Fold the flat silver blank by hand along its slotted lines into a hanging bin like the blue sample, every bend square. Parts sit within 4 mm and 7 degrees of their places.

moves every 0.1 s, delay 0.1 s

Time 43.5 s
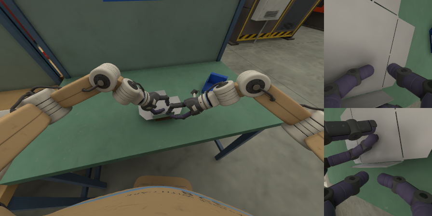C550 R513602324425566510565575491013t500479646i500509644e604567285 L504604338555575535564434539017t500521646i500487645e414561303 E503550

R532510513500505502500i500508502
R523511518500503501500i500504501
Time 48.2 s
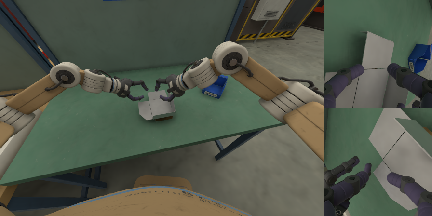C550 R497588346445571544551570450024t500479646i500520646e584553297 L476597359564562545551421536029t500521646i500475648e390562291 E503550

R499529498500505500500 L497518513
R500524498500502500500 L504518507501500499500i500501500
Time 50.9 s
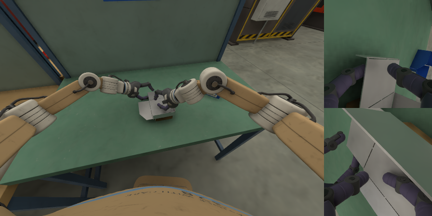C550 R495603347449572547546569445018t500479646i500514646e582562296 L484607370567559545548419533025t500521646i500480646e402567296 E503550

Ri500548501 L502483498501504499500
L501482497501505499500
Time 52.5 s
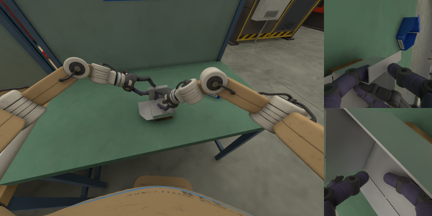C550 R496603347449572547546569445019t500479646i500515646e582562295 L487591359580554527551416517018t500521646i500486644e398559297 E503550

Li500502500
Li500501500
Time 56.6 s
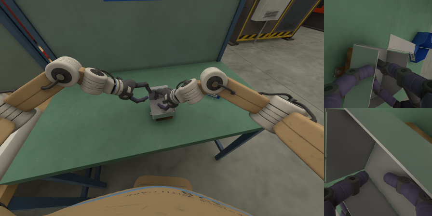C550 R496603347449572547546569445019t500479646i500515646e582562296 L483592348564565541554424535017t500521646i500487644e393559295 E503550

Li500507497
Li500505499
R503510496 L500498499i500504499
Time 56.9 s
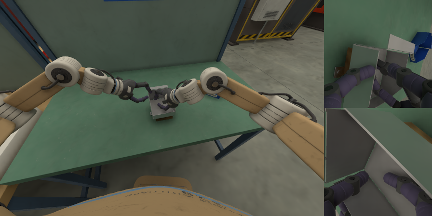C550 R496603347449572547546569445019t500479646i500515646e582562296 L483592348564565541554424535016t500521646i500488644e393559295 E503550

R503503496 L495496498i500502500
R504492496 L487492496i500500501
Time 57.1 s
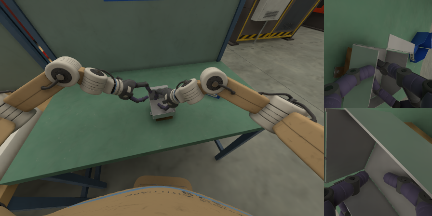C550 R496603347449572547546569445020t500479646i500516646e582562296 L483591348564564541554423535016t500521646i500489644e392559294 E503550

R504481495i500545500 L479487494i500493502
R504473496i500536500 L472480493499500501500i500491502
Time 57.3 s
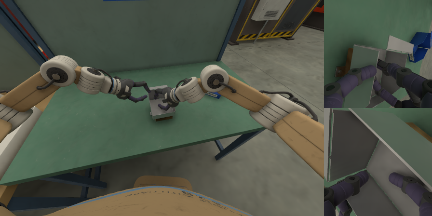C550 R496601346449572547547569445031t500479646i500527647e582560296 L480590347564564542554423535014t500521646i500490644e390558293 E503550

R503468496i500521499 L467473493498501502500i500491502
R505461496500498500500i500499500e504470506 L468471494498501503500t500513500i500482501
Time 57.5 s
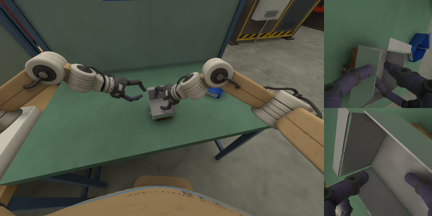C550 R496596346449572547547569445057t500479646i500553649e582557297 L474586346564565541554424535019t500521646i500485645e386555290 E503550

R507456495500495500500i500469500e511458505 L471473494498500503500t500524500i500473501
R514458497500493500500i500464499e516460502 L478480495t500534500i500465500
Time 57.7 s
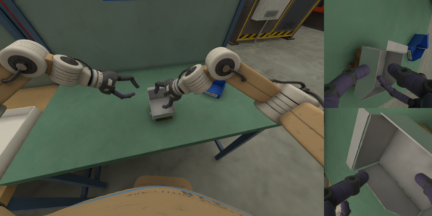C550 R497588345448572547547569445063t500479646i500559648e582551298 L467580345563566540556425536028t500524646i500479646e382551288 E503550

R521462499500492500500t500493501i500479499e521468498 L485485496499500502500t500536500i500461500
R532471502500490501500t500467500i500518498e530481493 L493493498t500530500i500468500e497493498
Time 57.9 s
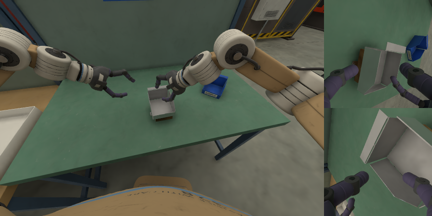C550 R499580345446572545550569448040t500479646i500536648e586542298 L462576344562567540556426537068t500544646i500459647e379547287 E503550

R542476505500487502500t500456500i500537499 Lt500516500i500480499
R547483506501486502500t500456499i500538499 Lt500506500i500491499
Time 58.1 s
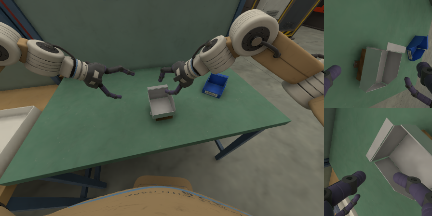C550 R505573345443572541553570451047t500469647i500533648e592537297 L460574344562568540557427537115t500567647i500435648e379545286 E503550

R547486506501487502500t500478500i500524499 Lt500504499
R537488505501489501500t500490499i500513498e523488489
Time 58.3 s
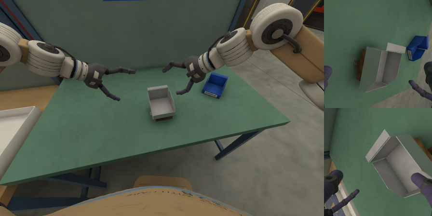C550 R514570346439570536556571457108t500436647i500561648e600537294 L460574344561568539557427537126t500572647i500427647e378545286 E503550

R524492503500493501500t500496499i500506499e514487491 Lt500501500
R513496501500496500500t500497499e506492497
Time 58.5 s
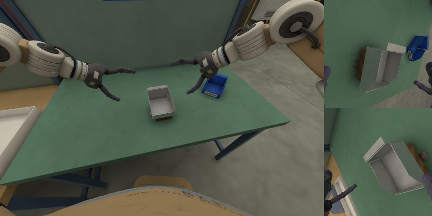C550 R522568347435570531559572463126t500428647i500571647e605535291 L460575344561568539557427537126t500575646i500426647e378545286 E503550

Re501499501
R501498499500500500500
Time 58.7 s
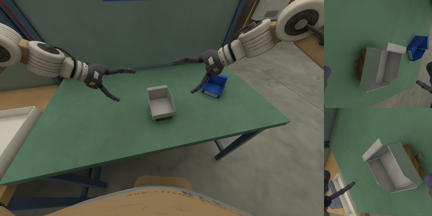C550 R525567348434569529560572465126t500425646i500574646e607533290 L460575344561568539557427537126t500575646i500426647e378545286 E503550

hold
hold
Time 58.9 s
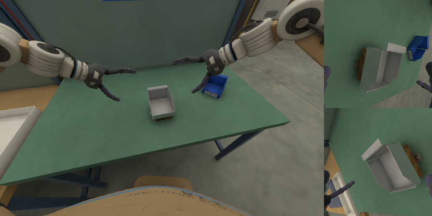C550 R526567348434569529560572465126t500425646i500574646e607533290 L460575344561568539557427537126t500574646i500426647e378545286 E503550

hold
hold
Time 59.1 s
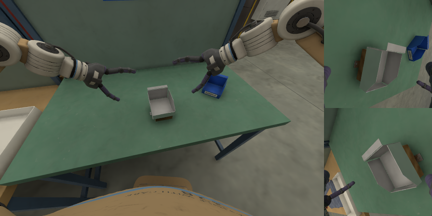C550 R526566348434569529560572465126t500425646i500574646e607533290 L460574344561568539557427537126t500574646i500426647e378545286 E503550

hold
hold
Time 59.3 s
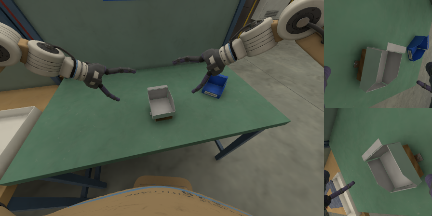C550 R526566348434569529560572464126t500425646i500574646e607533290 L460574344561568539557427537126t500574646i500426647e378545286 E503550

hold
hold
